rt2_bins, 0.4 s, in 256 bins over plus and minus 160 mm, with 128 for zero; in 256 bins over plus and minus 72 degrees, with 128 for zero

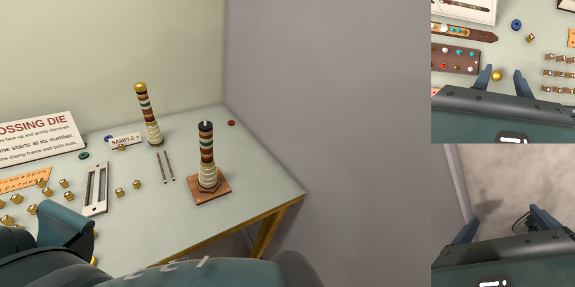R -32 -372 320, -19 -5 -98, -81 58 13, 110. L -128 817 903, 39 33 -86, 65 -76 0, 47. Base. Head 21 42. Camera 107 30 1275, 69 27 -67, 36 -93 0

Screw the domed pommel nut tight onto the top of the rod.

0 128 128 128 128 128 128 0 121 129 105 127 128 129 146 128 128 128 128 128
